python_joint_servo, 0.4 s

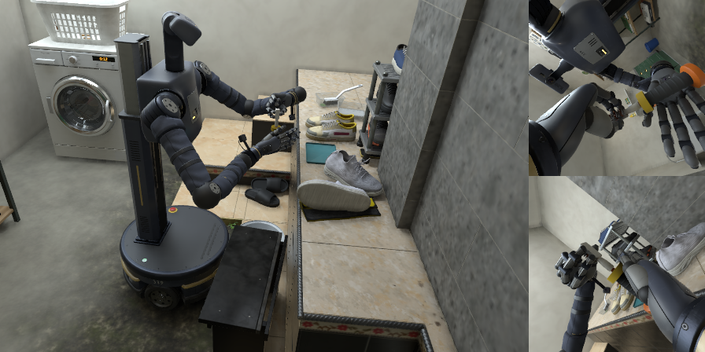R joints 47 36 -87 116 103 35 29, 440 83 855, 1 98 18, 97 -5 22, 30, tips 55 104 75, 26 144 97, 5 153 102, -18 145 97, -40 122 85. L joints 43 31 -27 96 136 -88 -147, 451 52 939, 16 -99 -3, 99 16 -3, 12, tips 11 -33 124, 25 -60 125, 4 -60 126, -10 -43 56, -22 -42 51. Torso joints 508. Base. Camera 566 -1436 1564, -8 85 -53, 99 14 6
right.servo_j([0.824, 0.627, -1.513, 2.024, 1.792, 0.611, 0.513])
right.gripper.move(0.030)
right.move_thumb(0.055, 0.104, 0.075)
right.move_index(0.026, 0.144, 0.097)
right.move_middle(0.005, 0.153, 0.102)
right.move_ring(-0.018, 0.145, 0.097)
right.move_little(-0.040, 0.122, 0.085)
left.servo_j([0.755, 0.537, -0.463, 1.676, 2.382, -1.538, -2.570])
left.gripper.move(0.012)
left.move_thumb(0.011, -0.033, 0.124)
left.move_index(0.025, -0.060, 0.125)
left.move_middle(0.004, -0.060, 0.126)
left.move_ring(-0.010, -0.043, 0.056)
left.move_little(-0.022, -0.042, 0.051)
torso.move(0.508)
base.move(0.000, 0.000, 0.000)

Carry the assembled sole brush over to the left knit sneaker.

right.servo_j([0.828, 0.632, -1.515, 2.045, 1.854, 0.607, 0.467])
right.move_middle(0.005, 0.153, 0.101)
right.move_little(-0.040, 0.123, 0.085)
left.servo_j([0.755, 0.537, -0.463, 1.677, 2.382, -1.537, -2.570])
left.gripper.move(0.001)
left.move_thumb(0.016, -0.062, 0.112)
left.move_index(0.022, -0.049, 0.121)
left.move_middle(0.005, -0.044, 0.118)
left.move_little(-0.021, -0.041, 0.052)
